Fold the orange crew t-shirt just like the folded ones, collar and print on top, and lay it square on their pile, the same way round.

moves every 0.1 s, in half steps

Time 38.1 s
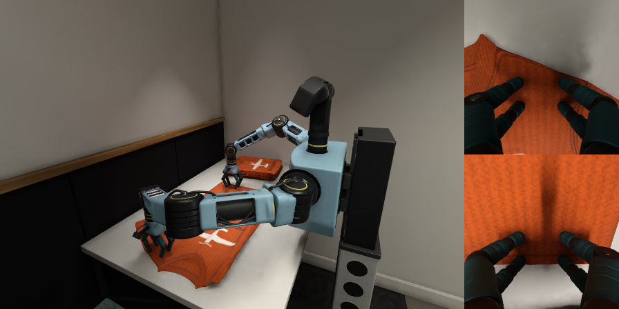C517 R496643558500600500412500547043t519471631i519530631m481530631r481470631e564556547 L427644426500600500412500547043t519529631i519470631m481469631r481530631e470571366

Rt500505500i500495500m500495500r500505500 L500506500t500495500m500505500r500495500
Rt500505500i500495500m500495500r500505500 Li500505500
Rt500505500i500495500m500495500r500505500 Lt500496500m500505500r500495500
R502508501t500505500i500495500m500495500r500505500 L500508500t500496500i500505500m500505500
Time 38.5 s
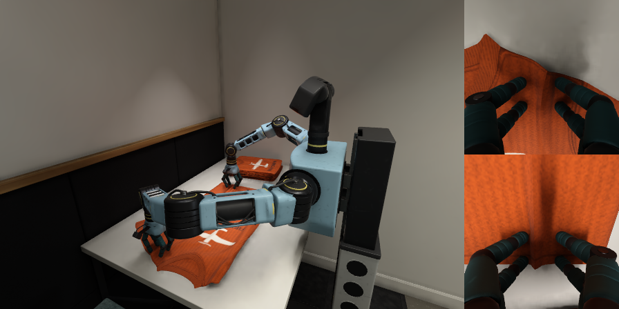C517 R496643558500600500412500547032t519477631i519525631m481525631r481474631e564556547 L427644426500600500412500547034t519523631i519474631m481473631r481525631e470571366

Rt500505500i500495500m500495500r500505500 Lt500496500m500505500r500495500
R502506501t500505500i500495500m500495500r500505500 Lt500496500i500499500m500505500r500496500
Rt500505500i500495500m500495500r500505500 L501506498t500496500m500505500r500496500
Rt500505500i500495500m500495500r500505500 Lt500496500m500505500r500496500
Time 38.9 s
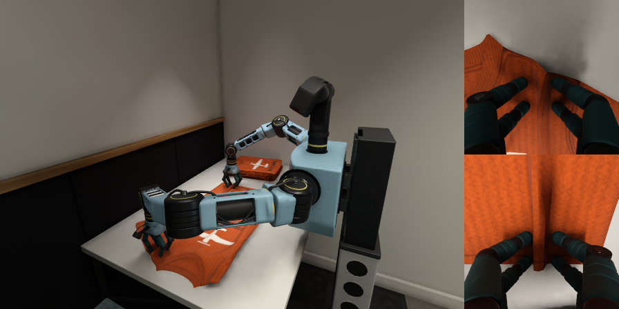C517 R496643558500600500412500547022t519482631i519520631m481520631r481479631e564556547 L427644426500600500412500547028t519519631i519475631m481477631r481521631e470571366

Rt500505500i500495500m500496500r500505500 L501508498t500496500m500500501r500496500
R502508501t500505500i500495500m500496500r500504500 Lt500496500m500499500r500496500
Rt500505500i500495500m500496500r500504500 Lt500496500r500496500
R502506501t500505500i500495500m500496500r500504500 L501506498t500496500r500496500
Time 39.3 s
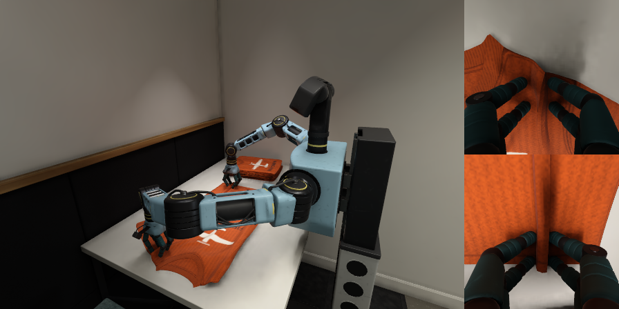C517 R496643558500600500412500547013t519486631i519516631m481516631r481483631e565556547 L427644426500600501412500547024t519515631i519474631m481477631r481518631e470571366

Rt500505500i500495500m500496500r500504500 Lt500496500r500496500
Rt500505500i500495500m500496500r500504500 L501508498t500496500r500502500
Rt500506500i500495500m500496500r500504500 Lt500496500
Rt500506500i500495500m500499501r500504501 Lt500496500
